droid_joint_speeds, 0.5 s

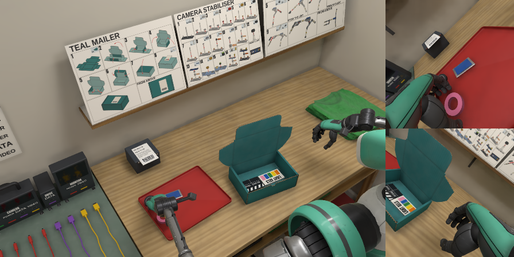R joints 55 73 -56 123 60 -55 38, 476 -214 1017, 6 11 -99, 96 27 9, 33, tips 15 23 125, 21 71 126, 4 71 125, -13 72 122, -27 74 109. L joints 15 61 -16 85 59 -49 5, 516 464 869, 0 0 -100, -100 0 0, 68, tips 15 -6 124, 21 -88 125, 4 -89 125, -13 -89 122, -27 -90 109. Torso joints 321. Base. Camera -273 661 2019, 69 -29 -66, -40 -92 -2

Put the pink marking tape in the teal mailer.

[0.00, -0.01, 0.00, -0.01, 0.00, -0.01, 0.00, 0.65, 0.000, 0.000, 0.000, 0.000, 0.000, 0.000, 0.000, 0.000, 0.000, 0.000, 0.000, 0.000, 0.000, 0.000, 0.000, 0.02, -0.05, -0.03, -0.07, -0.02, 0.04, -0.04, 0.29, 0.000, 0.000, 0.000, 0.000, 0.000, 0.000, 0.000, 0.000, 0.000, 0.000, 0.000, 0.000, 0.000, 0.000, 0.000, 0.000, 0.000, 0.000, 0.000]
